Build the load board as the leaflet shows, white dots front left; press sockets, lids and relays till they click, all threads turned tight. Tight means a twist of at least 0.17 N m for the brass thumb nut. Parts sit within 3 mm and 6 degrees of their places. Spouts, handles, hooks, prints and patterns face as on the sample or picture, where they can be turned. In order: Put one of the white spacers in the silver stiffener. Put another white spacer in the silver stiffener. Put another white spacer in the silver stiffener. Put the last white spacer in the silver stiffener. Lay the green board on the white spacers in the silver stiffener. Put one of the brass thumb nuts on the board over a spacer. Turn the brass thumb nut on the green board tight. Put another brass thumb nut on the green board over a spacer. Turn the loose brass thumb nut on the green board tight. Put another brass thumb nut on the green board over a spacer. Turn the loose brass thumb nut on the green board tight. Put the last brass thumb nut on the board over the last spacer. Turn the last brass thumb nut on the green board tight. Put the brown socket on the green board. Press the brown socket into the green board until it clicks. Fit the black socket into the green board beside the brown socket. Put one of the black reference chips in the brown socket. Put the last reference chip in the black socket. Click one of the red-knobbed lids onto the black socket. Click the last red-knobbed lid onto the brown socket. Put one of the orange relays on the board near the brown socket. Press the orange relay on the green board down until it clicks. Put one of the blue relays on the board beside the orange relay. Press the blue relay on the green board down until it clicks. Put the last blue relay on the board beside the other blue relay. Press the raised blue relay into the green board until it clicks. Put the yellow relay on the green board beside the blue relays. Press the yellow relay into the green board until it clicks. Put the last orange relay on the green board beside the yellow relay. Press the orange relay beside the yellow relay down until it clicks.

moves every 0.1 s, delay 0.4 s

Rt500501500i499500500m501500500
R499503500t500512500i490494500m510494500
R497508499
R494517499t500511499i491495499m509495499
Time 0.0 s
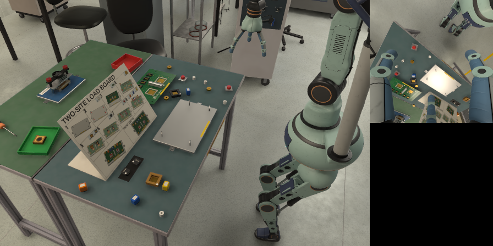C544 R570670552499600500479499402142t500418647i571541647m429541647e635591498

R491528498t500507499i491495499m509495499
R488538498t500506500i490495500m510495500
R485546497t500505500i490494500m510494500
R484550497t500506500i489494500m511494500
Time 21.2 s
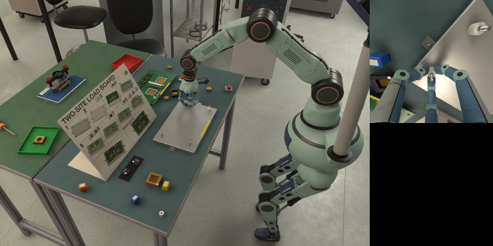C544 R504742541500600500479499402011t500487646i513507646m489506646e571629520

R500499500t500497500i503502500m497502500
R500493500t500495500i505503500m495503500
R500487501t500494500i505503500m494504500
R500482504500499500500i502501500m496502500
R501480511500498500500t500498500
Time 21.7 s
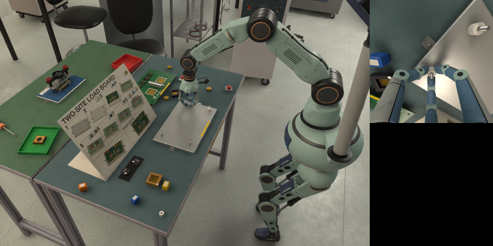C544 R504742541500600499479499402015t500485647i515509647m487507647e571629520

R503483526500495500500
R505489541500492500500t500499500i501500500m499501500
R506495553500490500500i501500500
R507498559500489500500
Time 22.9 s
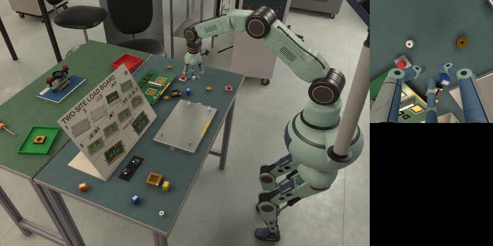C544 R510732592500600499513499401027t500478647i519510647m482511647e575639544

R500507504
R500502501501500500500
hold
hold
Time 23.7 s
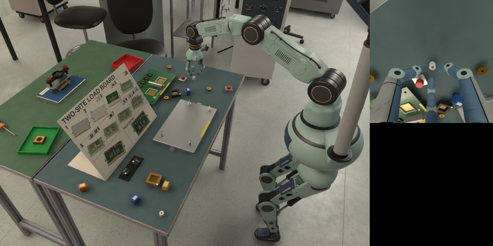C544 R512737605499600500521500402027t500478647i519510647m482511647e575649551

R500509498
R500513498
R500515499t500505500i496498500m504497500
R500514500
R500510500t500505500i496498500m504497500
R500505500t500505500i495498500m505497500
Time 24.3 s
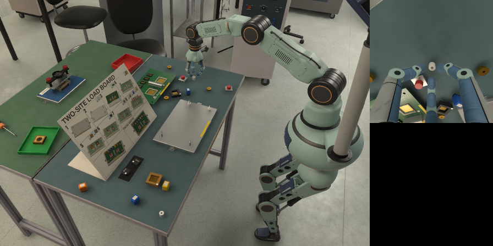C544 R512740604499600500521500402027t500478647i519510647m482511647e575650551

Rt500505500i495498500m505497500
Rt500505500i495498500m505497500
Rt500502499i497498498m504498498
Rt500506497i492495495m509495495
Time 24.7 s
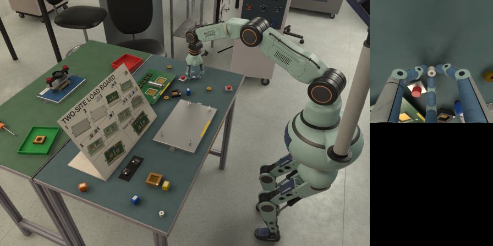C544 R512745604499600500521500402017t500484647i515508647m486508647e574652552

Rt500510494i487492492m514492491
Rt500511494i486492492m514492491
hold
Rm513492492
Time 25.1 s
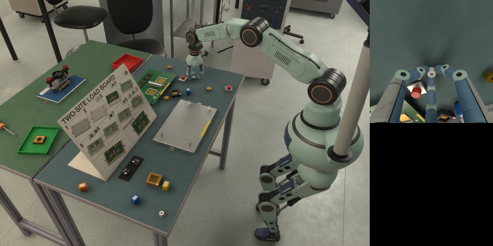C544 R512745604499600500521500402013t500486647i513507647m488507647e574652552

hold
R500499500
R500494500
R500486499
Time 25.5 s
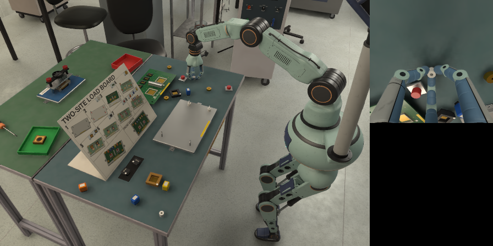C544 R512745604499600500521500402011t500487646i513507646m489507646e574652552

R500475494
R499467485
R498470470
R498477456
R497487446
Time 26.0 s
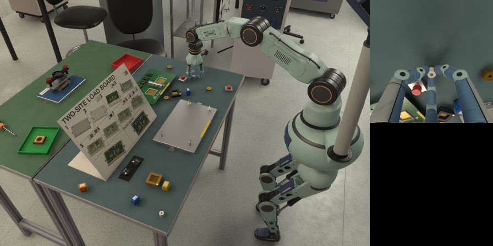C544 R512741604499600500521500402011t500487646i513507646m489507646e575648550

R497495441
R497500440
R497500441
R497500441
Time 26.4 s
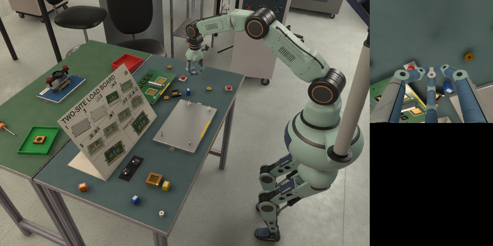C544 R511729589499600500521500402011t500487646i513507646m489507646e577634539

R497500440
R497500441
R497500440
R497500440
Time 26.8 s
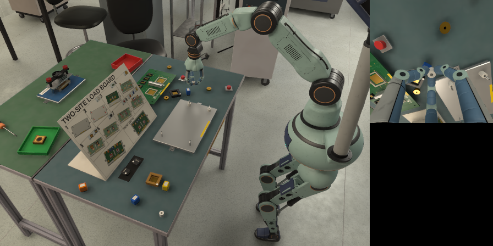C544 R509729562499600500521500402011t500487646i513507646m489507646e578624526

R497500441
R497499441
R498500441i487493492m512491492
R497500441
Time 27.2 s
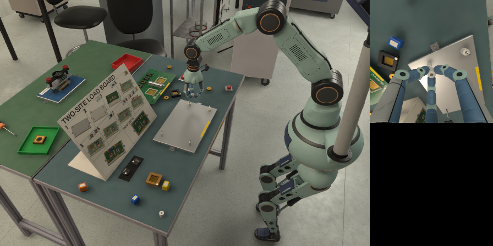C544 R508729536500600500521500402011t500487646i513507646m489507646e579619514

R497500441
R497500441
R497501443
R497503447
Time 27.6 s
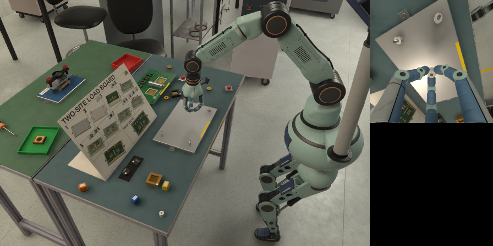C544 R507729509500600500521500402011t500487646i512507646m488507646e578618503

R498505456i489493494
R498506470
R499507485
R500505494
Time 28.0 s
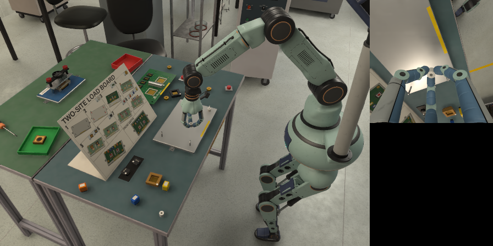C544 R505729481500600500521500402011t500487646i512507646m488506646e577620492

hold
hold
hold
hold
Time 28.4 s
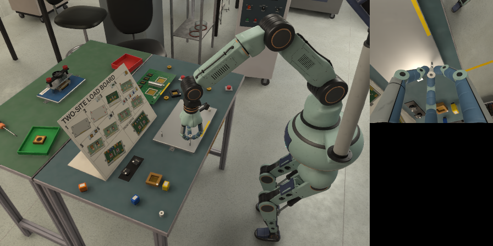C544 R505732472500600500520500402011t500487646i512507646m488506646e575622488

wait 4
R500501500m514493492
R500503501
R500505502
R500506501
R500505500
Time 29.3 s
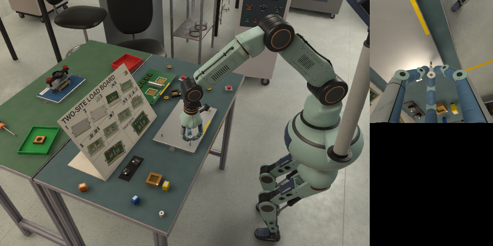C544 R505732472500600500521500402011t500487646i512507646m488506646e575622488

R500505500
R500505500
R500505500
R500505500
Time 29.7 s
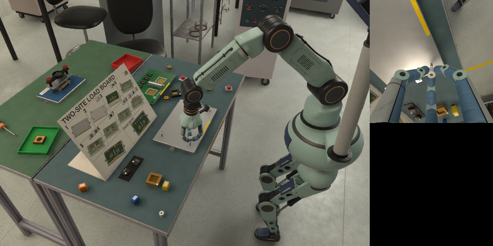C544 R505734473500600500521500402011t500487646i512507646m488507646e574623488

R500505500
R500505500
R500505500
R500505500
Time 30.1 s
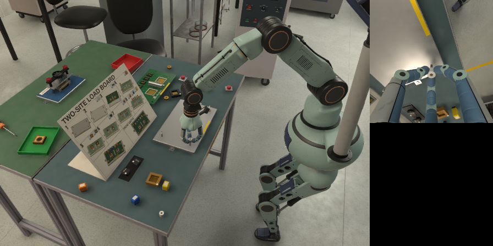C544 R505736473500600500521500402011t500487646i512507646m488507646e573624488

R500505500
R500505500
R500505500
R500505500
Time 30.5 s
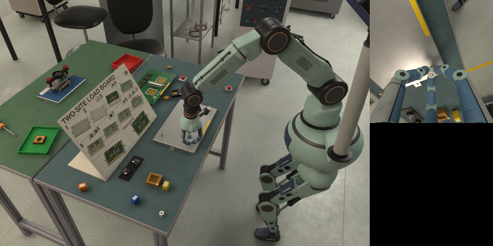C544 R505738473500600500521500402011t500487646i512507646m488507646e573625488

R500505500
R500504500
hold
hold
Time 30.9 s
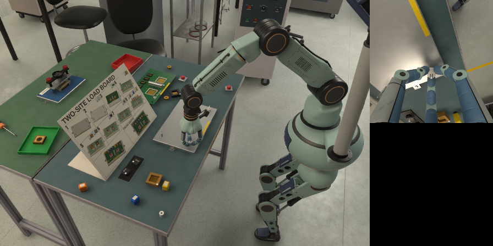C544 R505741473500600500521500402011t500487646i512507646m488507646e572626488

Ri489493494m512492492
Rt500505498i495497498m506496497
Rt500499500i500501500m500501500
R500499500t500497500i502501500m498501500
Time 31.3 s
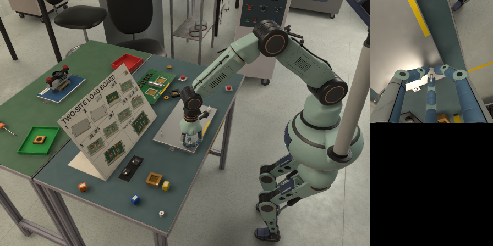C544 R505742473500600500521500402011t500487646i512507646m488507646e571626488

Rt500496500i504502500m496502500
R499496500t500494500i505503500m495503500
R499491500i504502500
R500484500t500497500i502501500
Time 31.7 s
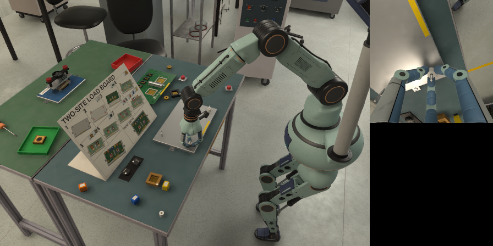C544 R505742473500600500521500402015t500485647i514508647m487508647e571626488

R501479500
R501482500
R500488500
R500495500
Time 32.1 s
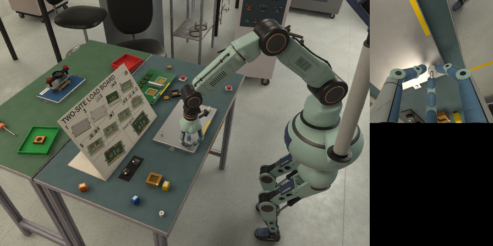C544 R504738473500600500521500402025t500479646i518510646m482510647e573624488

hold
R500500500
hold
hold
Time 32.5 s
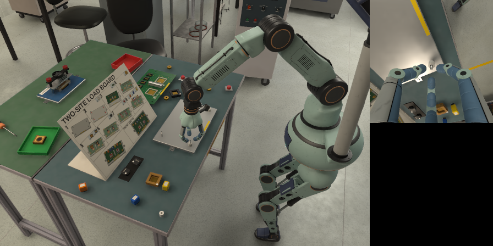C544 R505732473500600500521500402026t500479646i518510646m482511647e575622488

B504500500
B514498500
B529496500
B542495500
B552493500
B557493500
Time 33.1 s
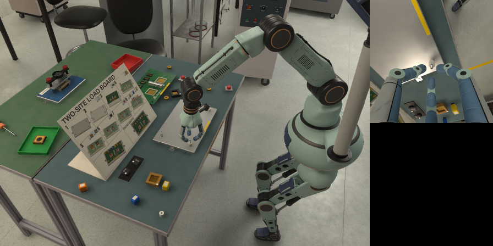C544 R502732473499600500521500402026t500479646i518510646m482511647e573622489

B557493500
B551493499
B542494499
B530496500
